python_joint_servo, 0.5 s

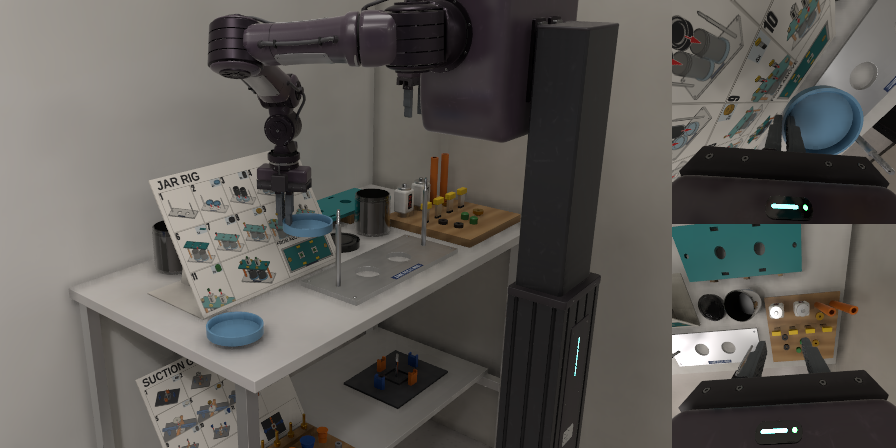R joints 128 60 -136 96 -76 16 -59, 482 -387 289, 0 0 -100, 0 -100 0, 50. L joints 87 31 -112 95 -66 -5 -90, 464 129 124, 1 0 -100, -89 -45 0, 6. Torso joints 867. Base. Camera -617 1229 653, 61 -72 -33, -76 -65 0
right.servo_j([2.229, 1.048, -2.374, 1.681, -1.318, 0.281, -1.028])
right.gripper.move(0.050)
left.servo_j([1.519, 0.537, -1.960, 1.653, -1.152, -0.086, -1.563])
left.gripper.move(0.006)
torso.move(0.867)
base.move(0.000, 0.000, 0.000)

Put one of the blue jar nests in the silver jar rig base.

right.servo_j([2.235, 1.048, -2.372, 1.683, -1.324, 0.284, -1.027])
left.servo_j([1.407, 0.231, -1.924, 1.546, -1.168, -0.163, -1.242])
left.gripper.move(0.000)
torso.move(0.865)
